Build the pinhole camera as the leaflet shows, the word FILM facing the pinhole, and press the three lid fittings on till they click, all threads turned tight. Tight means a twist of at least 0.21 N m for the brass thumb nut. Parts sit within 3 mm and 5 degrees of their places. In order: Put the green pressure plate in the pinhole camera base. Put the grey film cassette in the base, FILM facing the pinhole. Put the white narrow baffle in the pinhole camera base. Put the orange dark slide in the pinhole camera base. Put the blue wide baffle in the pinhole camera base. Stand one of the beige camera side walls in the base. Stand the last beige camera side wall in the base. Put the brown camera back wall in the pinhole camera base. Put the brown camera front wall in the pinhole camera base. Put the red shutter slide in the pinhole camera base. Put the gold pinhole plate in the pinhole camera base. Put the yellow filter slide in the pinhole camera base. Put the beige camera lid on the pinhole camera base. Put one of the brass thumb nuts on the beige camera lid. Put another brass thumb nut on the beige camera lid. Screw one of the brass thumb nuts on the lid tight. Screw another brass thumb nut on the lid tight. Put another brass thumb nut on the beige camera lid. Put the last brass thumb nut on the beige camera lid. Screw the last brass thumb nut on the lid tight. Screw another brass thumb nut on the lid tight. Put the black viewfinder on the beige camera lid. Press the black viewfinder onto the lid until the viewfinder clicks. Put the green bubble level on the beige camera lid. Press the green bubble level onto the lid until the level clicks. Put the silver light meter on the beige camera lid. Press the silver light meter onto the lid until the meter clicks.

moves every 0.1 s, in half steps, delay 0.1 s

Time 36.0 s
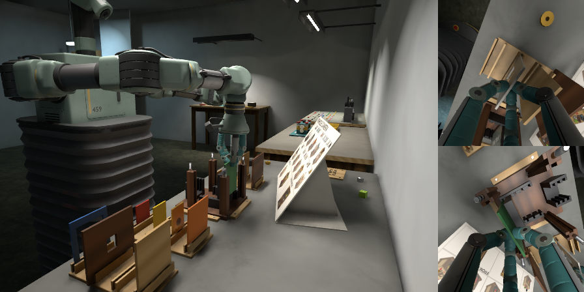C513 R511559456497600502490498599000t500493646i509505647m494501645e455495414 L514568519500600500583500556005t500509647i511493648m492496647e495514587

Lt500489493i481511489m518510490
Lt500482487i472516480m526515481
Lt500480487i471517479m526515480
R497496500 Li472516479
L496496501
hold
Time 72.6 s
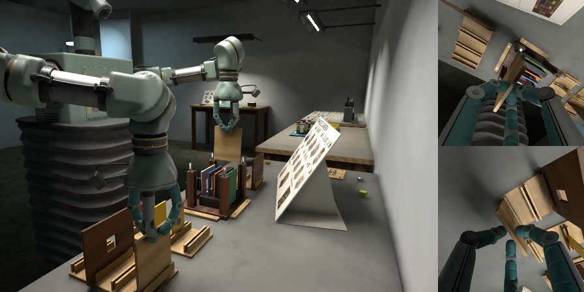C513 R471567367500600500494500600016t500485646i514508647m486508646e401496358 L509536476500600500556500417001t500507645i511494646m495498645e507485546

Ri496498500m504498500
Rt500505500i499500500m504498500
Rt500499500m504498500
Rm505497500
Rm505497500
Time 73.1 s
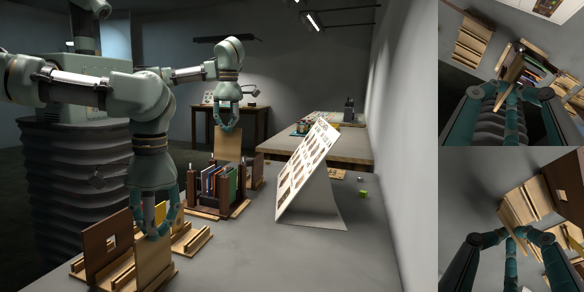C513 R471567367500600500494500600009t500489647i512507647m490506647e401496358 L509536476500600500556500417001t500507645i511494646m495498645e507485546

Ri499499499m505497499
Rt500505498i493496496m506497496
Rt500513494i483490490m515492489
Rt500520489i474486482m523488481
Rt500519488i473485480m524488480
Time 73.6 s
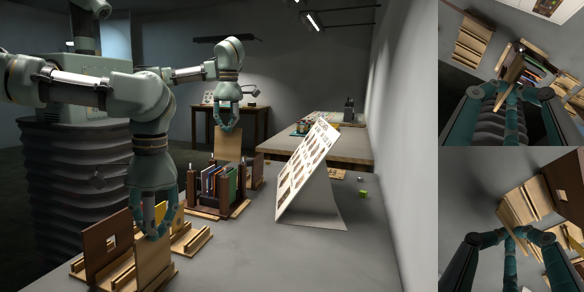C513 R471567367500600500494500600004t500490646i512506646m494501646e401496358 L509536476500600500556500417001t500507645i511494646m495498645e507485546

Ri474485481
Rm523489482
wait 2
L497500500501500499500
L497502500503500497500
L496502498504500496500
L494502500504500496500
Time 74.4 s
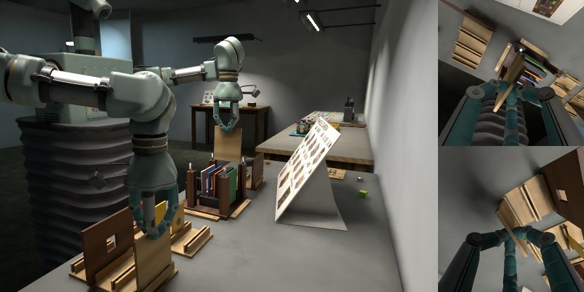C513 R471567367500600500494500600001t500492645i510506646m495501645e401496358 L509536476500600500556500417001t500507645i511494646m495498645e507485545

L494506500504500496500
L496510501
L499512501
L500510503
hold
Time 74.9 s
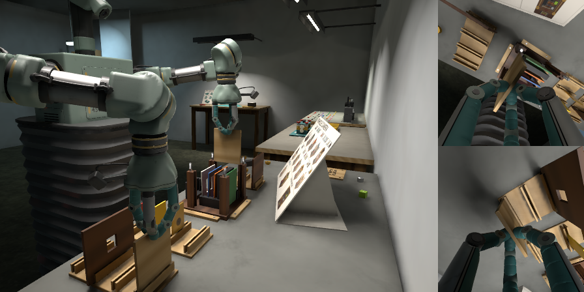C513 R471567367500600500494500600001t500492645i510506646m495501645e401496358 L508538475503600503556501417001t500507645i511494646m495498645e507485544

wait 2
L497498503
hold
L497500503
L499512501
L499528501
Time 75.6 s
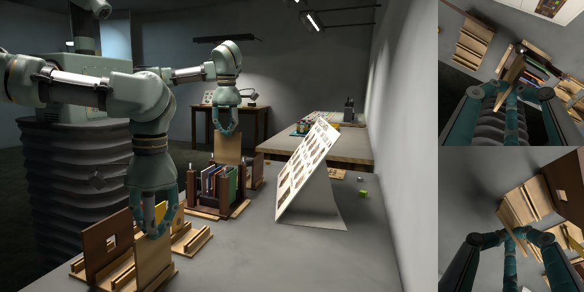C513 R471567367500600500494500600001t500492645i510506646m495501645e401496358 L508539475503600503556501417001t500507645i511494646m495498645e507486544

L497550503
L497566503e506556497
L497578503e504560496
L497582503e504564496
L497582503
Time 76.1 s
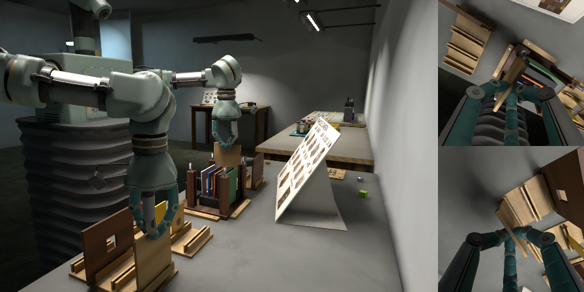C513 R471567367500600500494500600001t500492645i510506646m495501645e401496358 L508552475503600503556501417001t500507645i511494646m495498645e508494544

L497574503
L497562503
R497500503 L497544503t500484489m523512481
L497522503t500490494i481510488m515508488
Lt500503499i495502496m500499497
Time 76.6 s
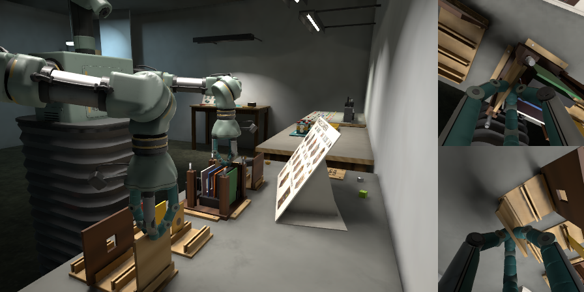C513 R471567367500600500494500600001t500492645i510506646m495501645e401496358 L508566475503600503556501417001t500507645i511494646m495498645e508504544

Lt500512502i505496500m489492501
L499500501501502501500t500513502i507495501m488492502
Lt500512502i507495501m488491502
Lt500505501i504497501m493495501
Li501499500m498498500
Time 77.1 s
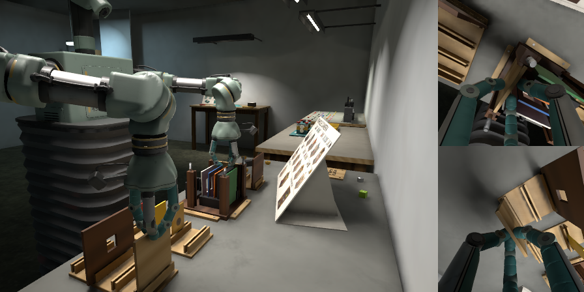C513 R471567367500600500494500600001t500492645i510506646m495501645e401496358 L508567475502600504555502417022t500520646i517490646m484491646e508505544

Lt500501501
Lm501501500
hold
hold
R499480501 L499480501
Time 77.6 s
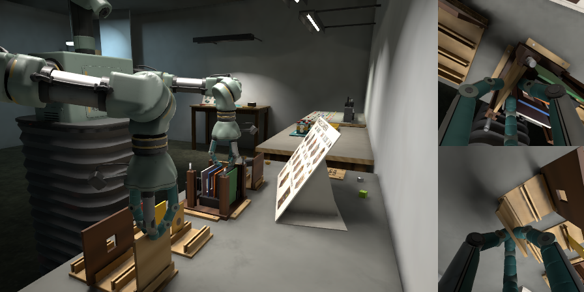C513 R471567367500600500494500600001t500492645i510506646m495501645e401496358 L508567475502600504555502417026t500521647i518489646m482490646e508504544

R500462506 L500462503500496500500t500502500i501500500m499499500
R509438522500494500500 L508438509499482499500t500502500
R523428545500486500500 L521428519497462500500
R537426578500472500500 L545428543496432498500
R547430603500458500500 L571440567496406498500m499500500
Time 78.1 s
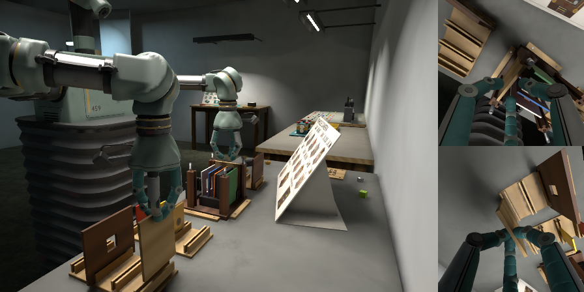C513 R473558370500600500489500599001t500492645i510506646m495501645e402491359 L510557477502600503565501424028t500523647i519489647m481489646e508500545

R551436622500446500500 L596464591496386498500
R548438628500436500500 L608486604496376498500t500499500
R541440632500430500500 L608510610497374500500
R535442631500424500500 L600526604497376500500
R531446633500420500500 L577538582497390500500
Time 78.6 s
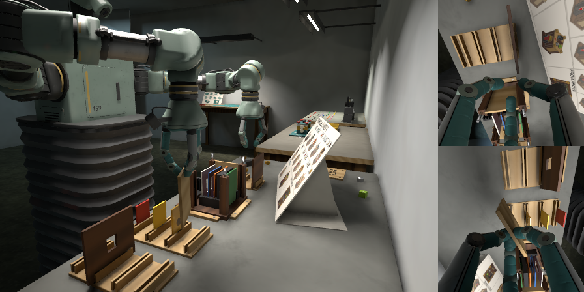C513 R483545396500600500449500586001t500492645i510506646m495501645e416482367 L531552496501600501600499499028t500522647i519489647m481489646e506499560

R527448631500416500500 L552544556499406499500
R525450632501414499500 L529538531500432500500
R524452634501412499500 L514526512500456500500
R522456635503414500500 L504512504500476500500
R521462634500416500500 L499504499
